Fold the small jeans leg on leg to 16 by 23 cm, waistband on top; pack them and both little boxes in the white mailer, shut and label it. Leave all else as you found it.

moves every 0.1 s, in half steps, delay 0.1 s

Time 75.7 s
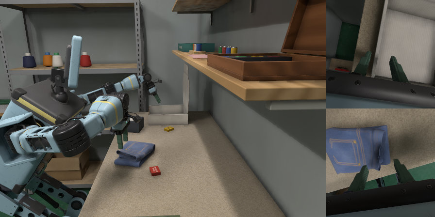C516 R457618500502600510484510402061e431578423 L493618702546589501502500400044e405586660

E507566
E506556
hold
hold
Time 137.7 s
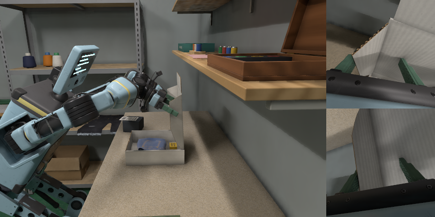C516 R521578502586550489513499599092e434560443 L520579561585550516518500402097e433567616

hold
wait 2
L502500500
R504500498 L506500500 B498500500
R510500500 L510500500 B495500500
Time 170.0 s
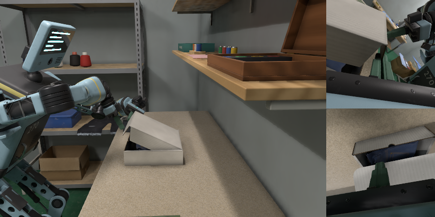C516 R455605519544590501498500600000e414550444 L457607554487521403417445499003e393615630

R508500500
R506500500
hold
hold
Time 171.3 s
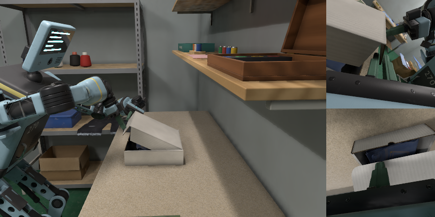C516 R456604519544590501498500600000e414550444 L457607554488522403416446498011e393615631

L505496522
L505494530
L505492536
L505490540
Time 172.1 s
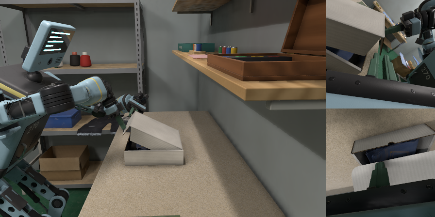C516 R456604519544590501498500600000e414550444 L458604564488522403416446498011e392612634

hold
R504506500500500502500
R504508500
R506510500500500502500
R506514500500500502500
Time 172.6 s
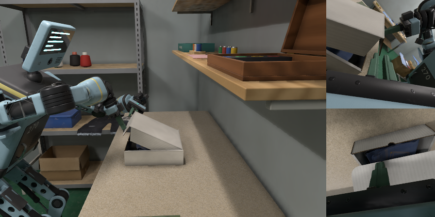C516 R457605519543590501498500600000e414551444 L458604564488522403416446498011e392612634

R506516500500500504500
R506516500
R504518500502500504500
R504520500502500504500
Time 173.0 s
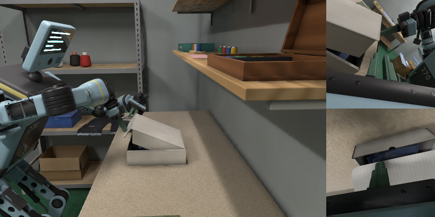C516 R457608519540591501498500600000e415552445 L458604564488522403416446498011e392612634

R506520500500500504500
R504522500500500504500e502504504
R504522500500500506500
R504520498
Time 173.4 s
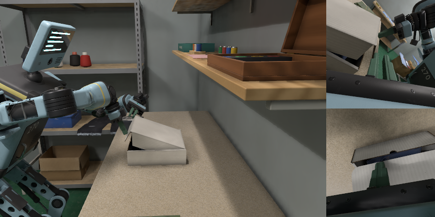C516 R458612519537593501498500600000e415554445 L458604564488521403416446498011e393613634

R504520498500500504500
R504518500500500504500
R502516500
R500514500500500502500
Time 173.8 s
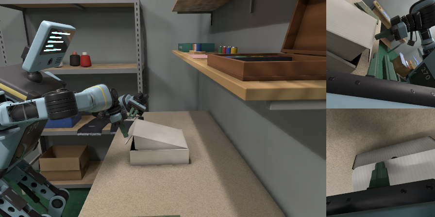C516 R458616519534594501498500600000e416556446 L458604564488522403416446498011e393613634

R500512500
R502510500500500502500
R502508500
hold
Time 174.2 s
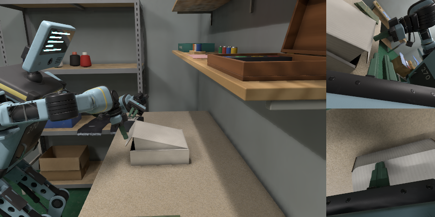C516 R458618519533595501498500600000e416558446 L458604564488522403416446498011e393613634

hold
hold
L510502504508502494504
L520506509516504487508
L524508509521506483500
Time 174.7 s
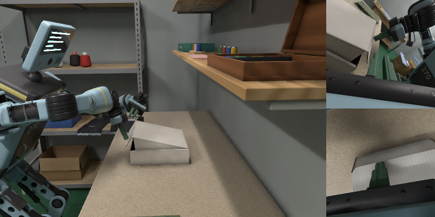C516 R458618519533595501498500600000e416558446 L459604565488524404415447498011e393611634

L524508509521506483505
L526508509521504483500
L526508509521504481505
L526508509523506479500
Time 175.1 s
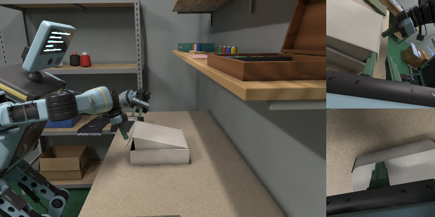C516 R458618519533595501498500600000e416558446 L464606567488540409409460494024e398605632

L528510509525506479506
L528512507527506479500
L530512509527506477506
L530512509527506475500e512466496
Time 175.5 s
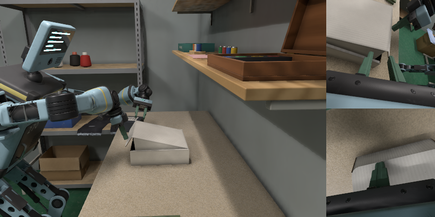C516 R458618519533595501498500600000e416558446 L470608569492557418403476493035e403598629

L528512507529506475506e512468494
L528512507531506479500
L526514505531506483504
L526514503532504491500
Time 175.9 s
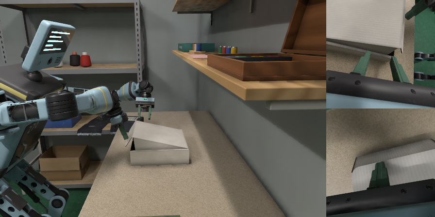C516 R458618519533595501498500600000e416557446 L476610570500574433400495495047e406592627

L526514499534500499504
L526512493534498501500
L524514491534500501504
L520514489532500501500
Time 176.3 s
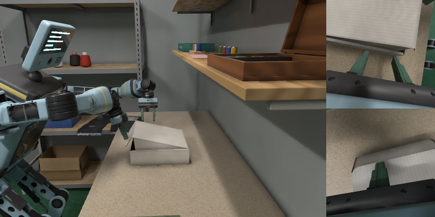C516 R458618519533595501498500600000e416558446 L482613570501589453400499496055e411585619

L518514489532500501500
L516516489530500501500
L512520488528498501500
L508528490526498499500
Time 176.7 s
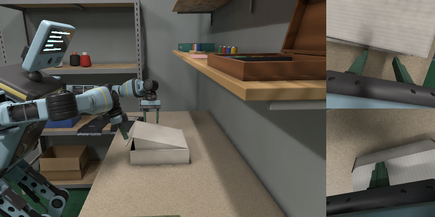C516 R458618519533595501498500600000e416557446 L486617568500597476400499496059e415578606

L508532490524498499504
L504522494514500500500
L502508498504500500497
hold
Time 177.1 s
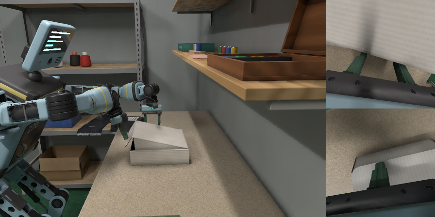C516 R458618519533595501498500600000e416558446 L487622565500600492400500495063e416577598

hold
hold
hold
L500506502502500500500
L500512502
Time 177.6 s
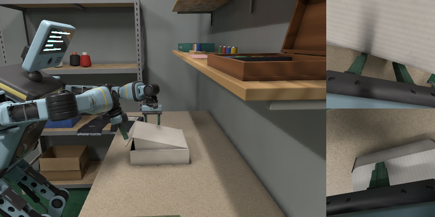C516 R458618519533595501498500600000e416558446 L488623566501600492400500495060e416577598

L500514502
L500512502
L502510500
L502510500
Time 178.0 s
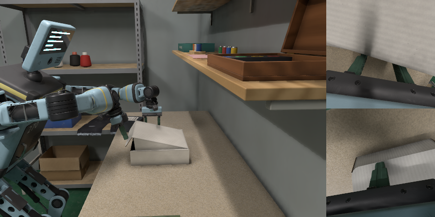C516 R458618519533595501498500600000e416558446 L487625566501600493400500495060e416579598

L502510500
L502512500
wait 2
R504502500
R506504500
R510504500
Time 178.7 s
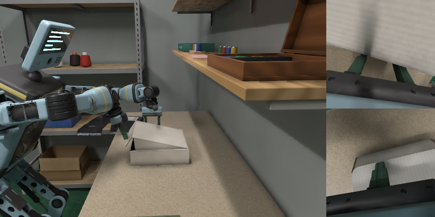C516 R458618519533594501498500600000e416558446 L487625566500600492400500495060e416579598

R514504500
R516504501
R518502501
R518502501
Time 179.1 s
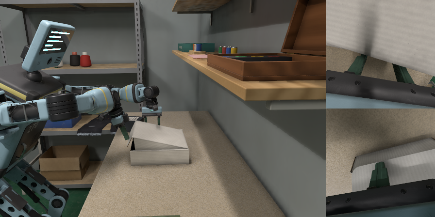C516 R460619519532595501498500600000e417558447 L487625566501600492400500495060e416579598

R518504501
R518502501
R518502501
R516502499
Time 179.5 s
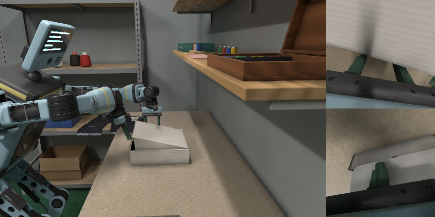C516 R462619519532595501497500600000e417559448 L487625566501600492400500495060e416579598

R512502498
hold
L500512500
R506502500
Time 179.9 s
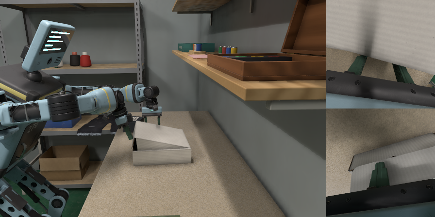C516 R464619519532595501497500600000e417559448 L488625566501600492400500495060e416579598

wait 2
L500516500
L500518500
L500520500
hold
R506500500 L500522500
R506498500
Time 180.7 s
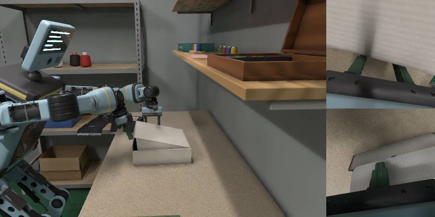C516 R464618519533595501497500600000e417559448 L488625566501600492400500495060e416579598

R508494500
R508494500
R508494500
R508494502 L500522500502500502500
